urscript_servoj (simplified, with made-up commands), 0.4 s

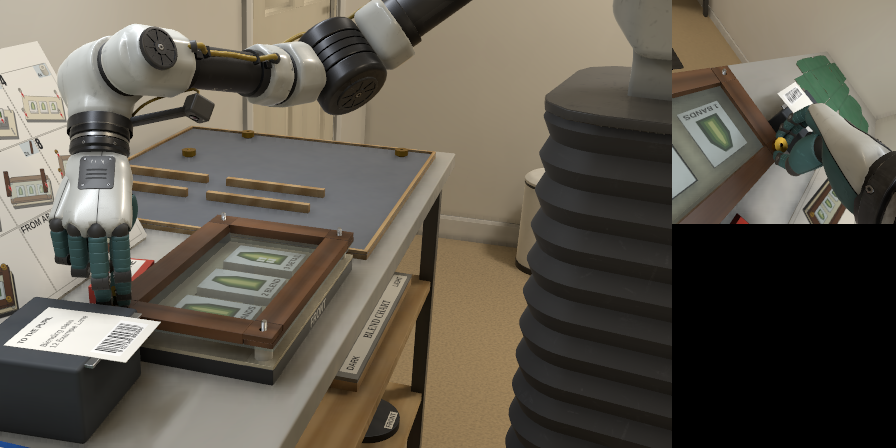R joints 26 44 72 66 -76 -48, 505 -485 70, -1 -1 -100, 83 56 -1, 16, tips 14 31 123, 24 63 124, 6 61 124, -10 40 63, -21 39 57. Torso joints 389. Base. Camera 1090 43 434, -84 -41 -35, -44 90 3
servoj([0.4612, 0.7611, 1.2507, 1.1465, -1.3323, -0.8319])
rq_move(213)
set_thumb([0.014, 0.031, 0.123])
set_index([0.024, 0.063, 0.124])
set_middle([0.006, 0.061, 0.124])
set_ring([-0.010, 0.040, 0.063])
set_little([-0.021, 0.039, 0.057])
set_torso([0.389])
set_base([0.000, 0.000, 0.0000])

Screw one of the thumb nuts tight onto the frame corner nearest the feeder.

servoj([0.2465, 0.7022, 1.5508, 0.6198, -1.1473, 0.1176])
rq_move(255)
set_thumb([0.018, 0.059, 0.113])
set_index([0.022, 0.049, 0.120])
set_middle([0.006, 0.048, 0.118])
set_ring([-0.010, 0.040, 0.060])
set_little([-0.020, 0.040, 0.055])
set_base([0.000, 0.000, 0.0001])
